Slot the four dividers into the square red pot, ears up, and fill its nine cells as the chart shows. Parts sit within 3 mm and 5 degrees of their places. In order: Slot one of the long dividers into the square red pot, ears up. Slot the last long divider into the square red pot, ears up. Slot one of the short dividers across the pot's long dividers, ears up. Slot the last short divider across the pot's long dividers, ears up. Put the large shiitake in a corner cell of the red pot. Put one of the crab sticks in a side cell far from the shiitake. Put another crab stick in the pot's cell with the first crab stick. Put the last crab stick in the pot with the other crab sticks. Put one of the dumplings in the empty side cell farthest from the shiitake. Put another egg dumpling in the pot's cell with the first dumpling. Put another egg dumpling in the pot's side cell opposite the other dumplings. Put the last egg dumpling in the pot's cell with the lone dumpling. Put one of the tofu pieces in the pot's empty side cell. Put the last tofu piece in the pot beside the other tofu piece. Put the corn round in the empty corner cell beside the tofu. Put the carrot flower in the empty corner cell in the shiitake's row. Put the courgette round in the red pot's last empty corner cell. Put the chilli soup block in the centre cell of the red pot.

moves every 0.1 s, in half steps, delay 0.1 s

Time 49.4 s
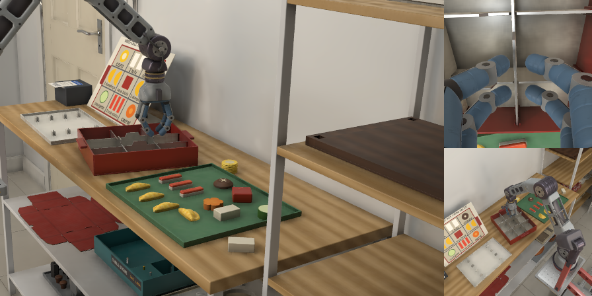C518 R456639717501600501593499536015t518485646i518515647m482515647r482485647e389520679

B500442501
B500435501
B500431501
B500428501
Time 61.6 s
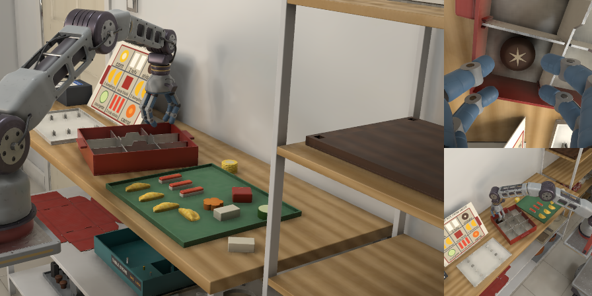C518 R456639746500600500419500442046t518469646i518531647m482531647r482470646e420558661

Rt500490500i500510500m500510500r500490500
Rt500490500i500511500m500511500r500489500
Rt500489500i500511500m500511500r500488500
Rt500489500i500511500m500512500r500488500
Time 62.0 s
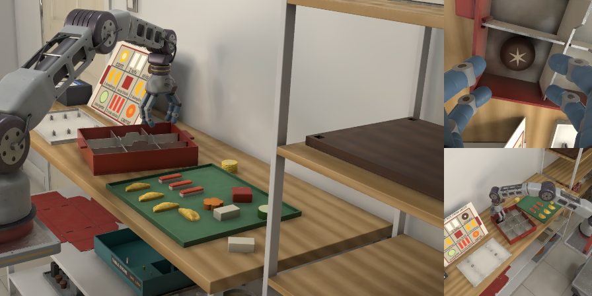C518 R456639746500600500419500442069t518457646i518542647m482542647r482458646e420558661

Rt500489500i500512500m500512500r500488500
Rt500489500i500512500m500512500r500489500
Rt500489500i500512500m500511500r500489500
Rt500489500i500511500m500511500r500489500
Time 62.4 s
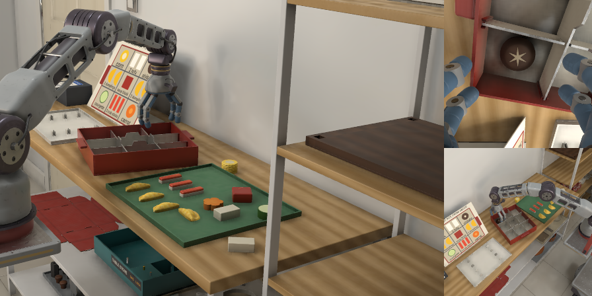C518 R456639746500600500419500442094t518445647i518555647m482555647r482445647e420558661

Rt500490500i500511500m500511500r500489500
Rt500490500i500511500m500511500r500489500
Rt500492500i500508500m500508500r500491500
hold
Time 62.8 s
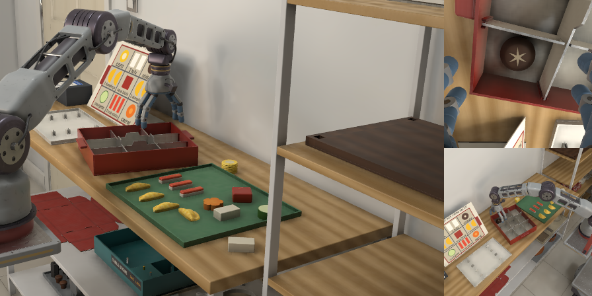C518 R456639746500600500419500442123t518431647i518570647m482570647r482431647e420558661

R500500500501502502500i500501500
R497498505501516504500
R494498508500536506500
R489496513500556508500
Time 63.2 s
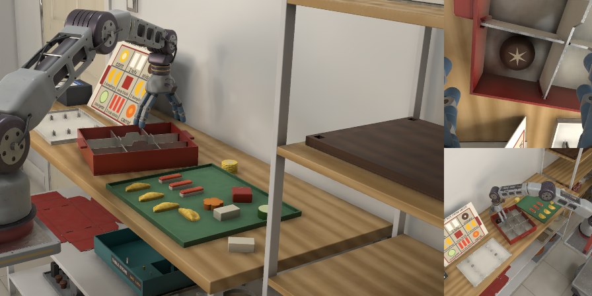C518 R455639747498600500415498448126t518426647i518574647m482574647r482426647e420560662

R485496514501566512500
R485494514501572512500
R485494514501574512500
R486494516501574512500
